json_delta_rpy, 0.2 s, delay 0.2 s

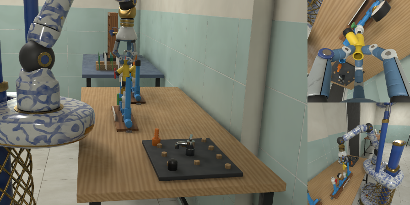R 196 445 1029, -1 -1 -100, 79 61 -1, 15, tips 0 -16 145, 12 8 144, -14 8 144. Base. Camera 788 -1055 1259, -29 93 -25, 95 30 3

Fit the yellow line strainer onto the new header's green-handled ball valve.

{"arm": {"position": {"x": -0.5, "y": -0.4, "z": 0.2}, "rotation": {"roll": -0.1, "pitch": -0.1, "yaw": 0.5}}}
